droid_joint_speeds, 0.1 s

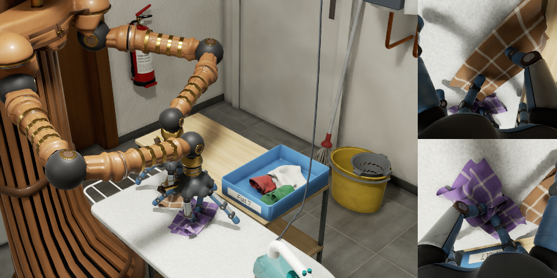R joints 43 83 -102 105 80 -79 -26, 652 -164 897, 0 2 -100, 0 100 2, 13, tips 0 -14 178, 146 0 157, 0 19 178, -146 0 157. L joints 20 83 -103 111 79 -82 15, 532 -46 902, 0 3 -100, -20 98 3, 64, tips 0 64 188, 139 0 161, 0 -20 179, -138 0 162. Torso joints 345. Base. Camera 1269 -1575 2124, -32 80 -52, 93 36 -2

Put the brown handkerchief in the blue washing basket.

[0.00, 0.00, 0.00, 0.00, 0.00, 0.00, 0.00, 0.92, 0.000, 0.000, 0.000, 0.000, 0.000, 0.000, 0.000, 0.000, 0.000, 0.000, 0.000, 0.000, 0.00, 0.00, 0.00, 0.00, 0.00, 0.00, 0.00, 0.76, 0.000, -0.064, -0.010, 0.000, 0.000, 0.000, 0.000, 0.000, 0.000, 0.000, 0.000, 0.000, 0.000, 0.000, 0.000, 0.00]
